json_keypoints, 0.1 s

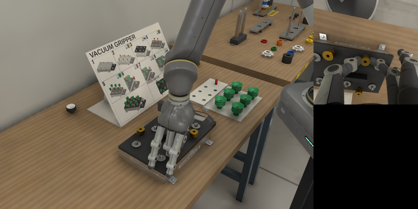R 424 -128 877, 0 0 -100, 63 77 0, 19, tips 0 -24 175, 30 97 176, 0 19 177, -30 97 176. Base. Camera 588 549 1510, -12 -82 -56, -99 15 0
{"arm": {"points": [423.4, -128.8, 996.9, 411.3, -143.5, 876.9, 435.9, -113.5, 877.0], "thumb": [0.0, -23.5, 174.5], "index": [30.3, 97.3, 175.7], "middle": [0.0, 18.5, 177.0], "ring": [-30.3, 97.4, 175.6]}, "base": [0.0, 0.0, 0.000]}

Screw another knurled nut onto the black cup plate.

{"arm": {"points": [422.7, -127.5, 999.8, 414.7, -137.1, 879.8, 431.0, -117.7, 879.9], "thumb": [0.0, -21.5, 173.5], "index": [30.3, 97.6, 175.6], "middle": [0.0, 14.5, 176.0], "ring": [-30.3, 97.7, 175.5]}, "base": [-0.3, 0.0, 0.000]}
